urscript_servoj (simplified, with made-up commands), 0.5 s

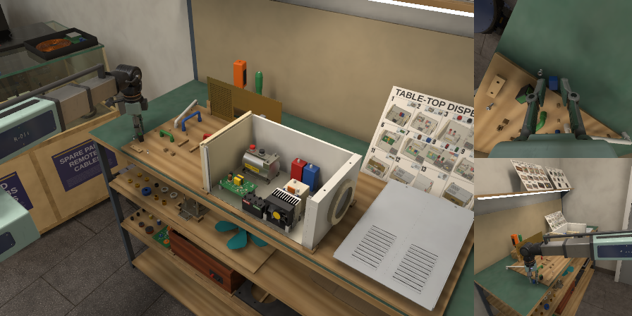R joints -16 84 105 107 0 -84 -116, 692 181 30, 0 0 -100, 74 67 0, 28. Torso joints 701. Base. Camera -33 -926 829, 61 52 -60, 63 -77 -2
servoj([-0.2753, 1.4611, 0.105, 0.107, -0.0010, -1.4657, -2.0317])
rq_move(182)
set_torso([0.701])
set_base([0.000, 0.000, 0.0000])

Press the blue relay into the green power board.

servoj([-0.2755, 1.4602, 0.105, 0.107, -0.0011, -1.4645, -2.0315])
rq_move(232)
